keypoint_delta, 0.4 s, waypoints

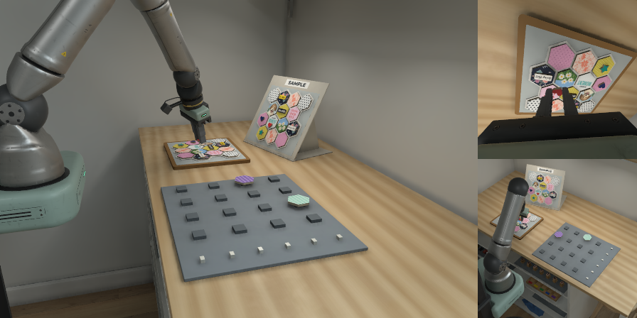R -126 335 1211, 12 95 30, -60 -17 78, 18. Camera 1230, 0 32 95, 100 0 0

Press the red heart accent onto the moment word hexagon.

R461520577515493508506504487
